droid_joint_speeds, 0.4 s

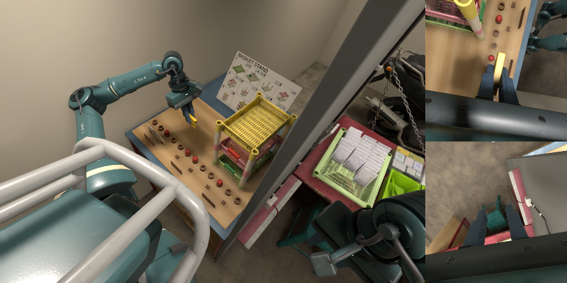R joints 132 41 -93 103 -52 106 -113, 359 -162 471, 0 0 -100, 0 100 0, 32. L joints 78 81 -58 103 -70 98 -56, 397 377 321, 5 -34 -94, -99 -14 0, 9. Torso joints 465. Base. Camera 140 -69 897, 37 44 -82, 81 -59 5

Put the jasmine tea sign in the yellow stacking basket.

[0.00, 0.00, -0.01, 0.01, 0.00, -0.01, 0.00, 0.71, 0.40, -0.67, -0.04, -0.22, -0.07, 0.23, 0.53, 1.00, 0.003, 0.000, 0.000, 0.000]
